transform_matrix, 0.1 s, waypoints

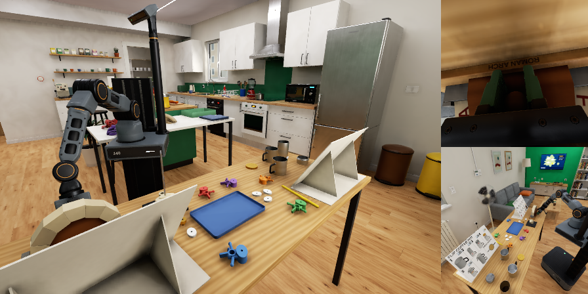R 649 -37 823, 42 24 -87, -50 86 0, 27. Base. Camera 1276 334 1286, -94 15 -32, 16 99 0
matrix: -0.755 -0.503 0.420 0.649 -0.440 0.864 0.244 -0.037 -0.486 0.000 -0.874 0.823; gripper: 0.027
base: 0.000 0.000 0.000

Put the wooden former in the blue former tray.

matrix: -0.760 -0.497 0.420 0.633 -0.434 0.868 0.241 -0.046 -0.484 0.001 -0.875 0.822; gripper: 0.016
base: 0.000 0.000 -0.001
